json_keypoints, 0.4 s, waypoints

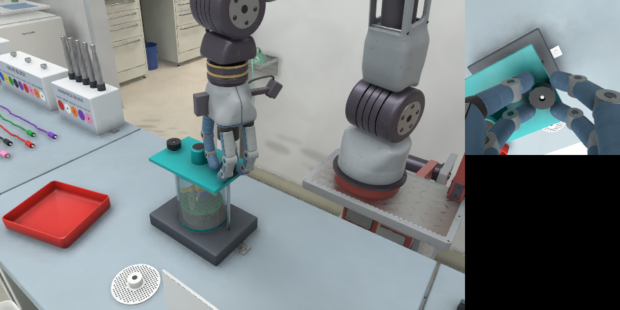R 703 -116 180, 0 0 -100, 41 91 0, 16, tips 18 -16 147, 18 16 147, -18 16 147, -18 -16 147. Base. Camera 1080 207 511, -65 -54 -53, -64 77 0
{"arm": {"points": [703.9, -115.9, 299.7, 696.2, -132.5, 179.7, 710.7, -99.9, 179.6], "thumb": [18.2, -16.0, 146.8], "index": [18.4, 15.7, 147.0], "middle": [-18.4, 15.8, 146.6], "ring": [-18.4, -15.8, 146.7]}, "base": [0.0, 0.0, 0.000]}

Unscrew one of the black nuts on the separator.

{"arm": {"points": [703.9, -115.2, 299.5, 685.7, -120.2, 179.7, 720.9, -111.9, 179.4], "thumb": [18.9, -16.3, 146.5], "index": [18.4, 15.6, 146.7], "middle": [-18.4, 15.4, 146.8], "ring": [-18.4, -16.3, 146.3]}, "base": [0.0, 0.5, 0.000]}
